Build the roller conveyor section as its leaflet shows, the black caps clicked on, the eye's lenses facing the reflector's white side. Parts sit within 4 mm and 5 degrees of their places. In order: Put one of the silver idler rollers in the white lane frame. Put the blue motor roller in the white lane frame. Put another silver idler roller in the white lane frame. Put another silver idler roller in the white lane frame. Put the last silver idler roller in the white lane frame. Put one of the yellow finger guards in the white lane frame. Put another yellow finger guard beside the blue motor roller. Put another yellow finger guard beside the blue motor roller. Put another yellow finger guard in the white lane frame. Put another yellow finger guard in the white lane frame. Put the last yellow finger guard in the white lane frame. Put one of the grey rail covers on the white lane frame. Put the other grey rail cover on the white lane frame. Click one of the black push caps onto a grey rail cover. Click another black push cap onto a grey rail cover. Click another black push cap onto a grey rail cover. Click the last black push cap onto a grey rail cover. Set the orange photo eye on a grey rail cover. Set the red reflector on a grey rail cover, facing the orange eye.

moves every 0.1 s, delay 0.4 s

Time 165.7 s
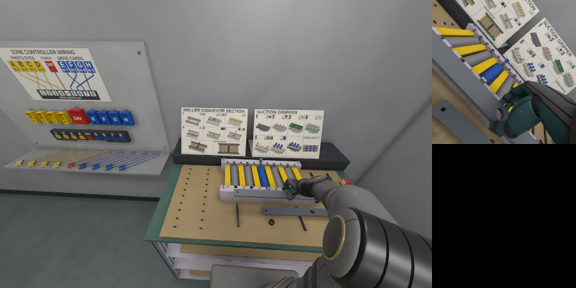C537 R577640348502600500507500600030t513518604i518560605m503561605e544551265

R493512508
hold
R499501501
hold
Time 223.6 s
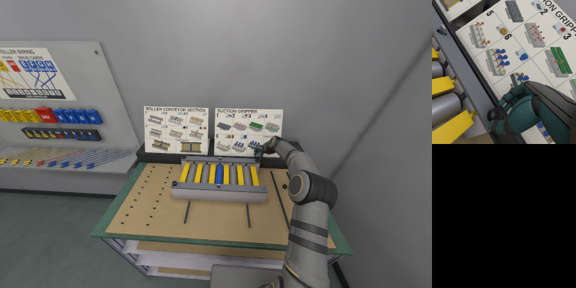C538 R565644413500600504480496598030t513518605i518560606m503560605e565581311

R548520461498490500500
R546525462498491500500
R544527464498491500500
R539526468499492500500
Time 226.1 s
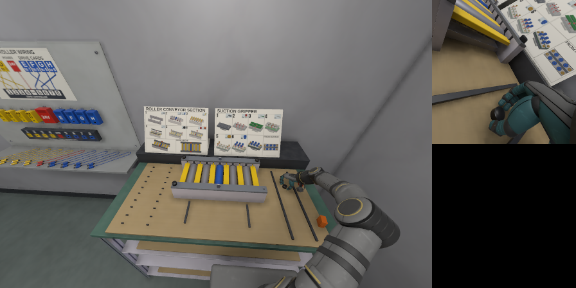C536 R600671380500600500455500589029t513519605i518560605m504560605e590589293

Rt500500499i500499500m500495500
Rt500506498i499496498m500499499
Rt501514496i499492497m500498498
Rt501517495i499490497m500498498
Rm500496499
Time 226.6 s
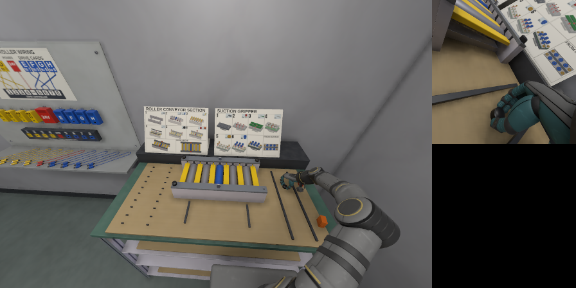C536 R599671380500600500455500589020t513522605i518555606m504554606e590589293

Rm500496499
Rt502514496i500490497m500495498
hold
hold
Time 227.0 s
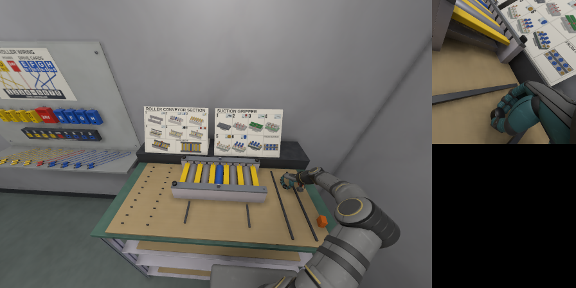C536 R599671380500600500455500589017t512524604i518554605m503555605e590589293

R499492500
R496483499
R488474495500498499500
R479469489500496500500
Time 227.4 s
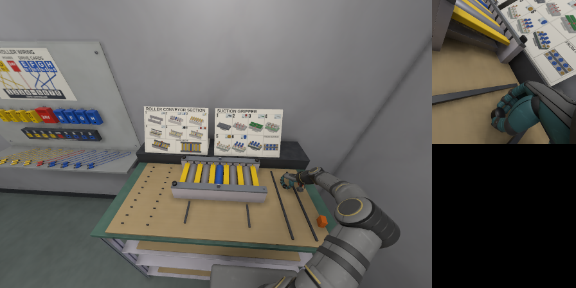C536 R599671380500600500455500589017t512525604i518554605m503555605e590589293

R468465484500494500500
R460461480500492500500t502515496i499489497
R454460477499491500500t502517495i499488496m501495498
R451461475499491500500t502519494i499487496m501494498
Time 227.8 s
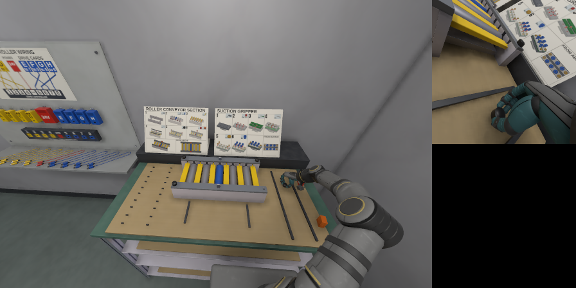C536 R598667380500600500454500589017t513524604i518554605m503554605e589586292

R450464474499490501500
R450468474500490501500
R452475476500491501500i498487495
R457485479499492501500
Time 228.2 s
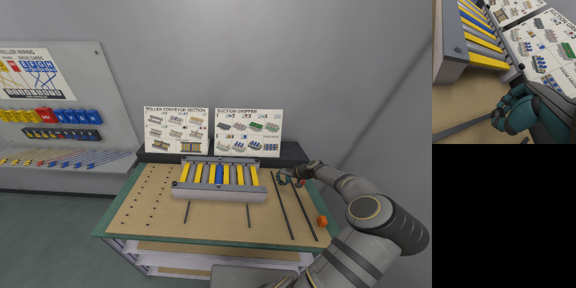C536 R584653372501600501446500584017t513525604i519553605m503554605e581570283

R468498485499494501500
R479508490499495501500
R490509495
hold
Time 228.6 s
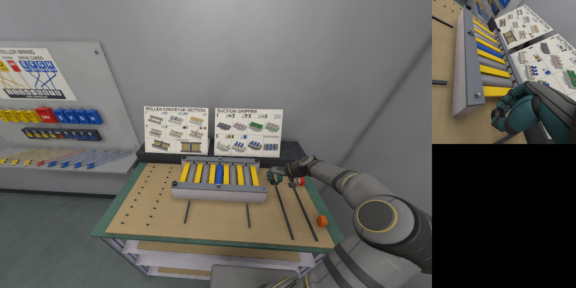C536 R569643365500600501438500579016t512525604i519553606m504555605e575562276

hold
hold
hold
R501501500500500501500
